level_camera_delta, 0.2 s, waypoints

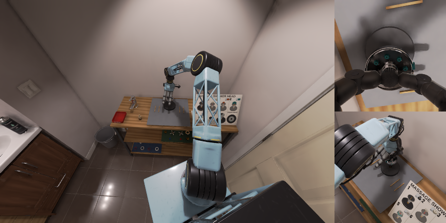R 25 755 907, 0 100 0, -27 0 -96, 24, tips 0 -26 158, 30 121 160, 0 21 160, -30 121 160. Camera 908, 0 73 68, 100 0 0

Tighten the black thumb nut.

R500500501500546500484t500507497i500491507m500489495r500492506
